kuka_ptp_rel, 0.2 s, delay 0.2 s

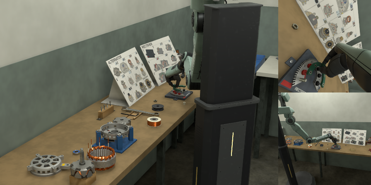R joints 22 27 75 24 -62 -76, 753 -204 67, 32 -37 -87, 77 64 1, 0, tips 20 43 149, 22 71 150, 9 54 76, -14 52 68. Torso joints 725. Base. Camera -1558 1002 884, 88 -36 -32, -38 -92 0

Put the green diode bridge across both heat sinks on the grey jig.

PTP_REL {A1 0.00, A2 0.05, A3 -0.62, A4 0.12, A5 0.51, A6 -0.26}
GRIP(0.6)
